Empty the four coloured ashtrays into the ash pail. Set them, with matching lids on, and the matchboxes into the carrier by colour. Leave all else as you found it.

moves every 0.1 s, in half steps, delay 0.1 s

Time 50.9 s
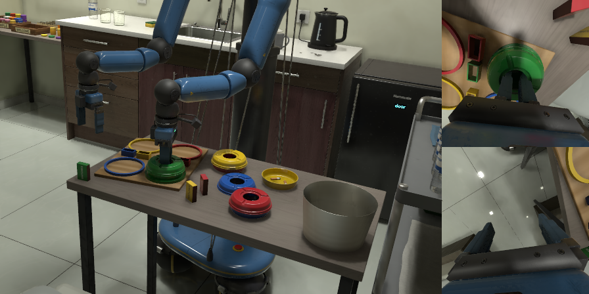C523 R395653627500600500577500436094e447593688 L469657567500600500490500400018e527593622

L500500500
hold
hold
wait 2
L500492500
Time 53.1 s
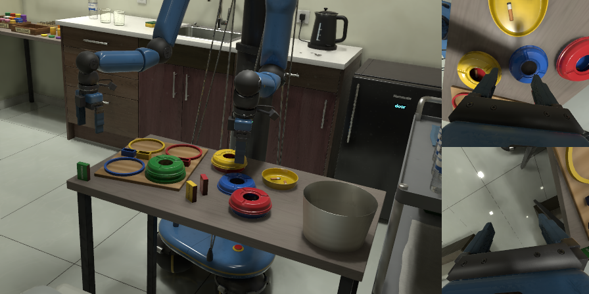C523 R395653627500600500577500436094e447593688 L531646570499600500490500400071e552600646

L600506503
L598512504
L591518501
L568522501
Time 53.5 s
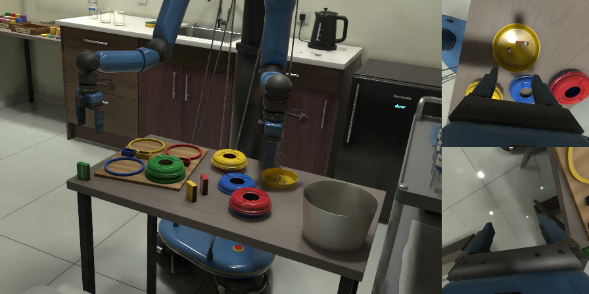C523 R395653627500600500577500436094e447593688 L552649571499600500490500400071e552600650

L540524502
L516516500
hold
hold
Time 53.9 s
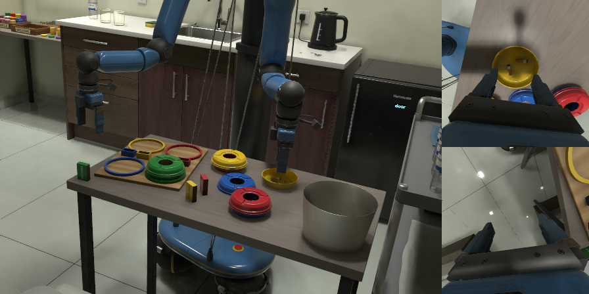C523 R395653627500600500577500436094e447593688 L558652571500600500490500400071e551599651

hold
L502524500
L502546500
L500542502
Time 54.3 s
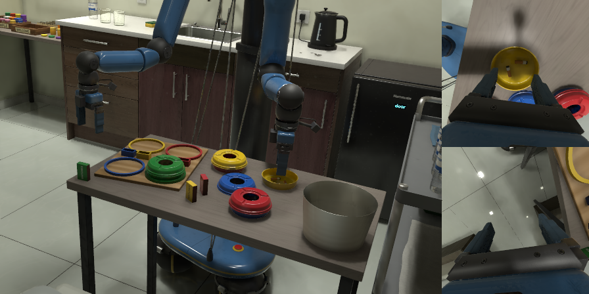C523 R395653627500600500577500436094e447593688 L558657571500600500490500400071e551599651

L500528500500500500519
L500516500
L500506500
hold
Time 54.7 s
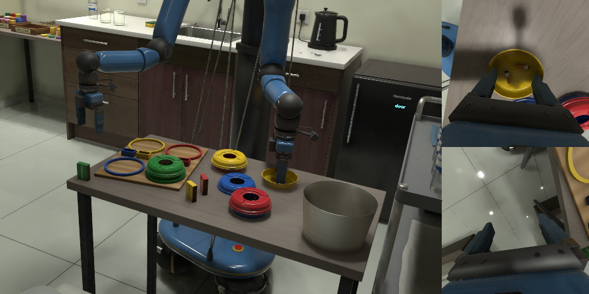C523 R395653627500600500577500436094e447593688 L558662571500600500490500400081e551599651

hold
hold
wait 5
L500486500
L500468500500500498500
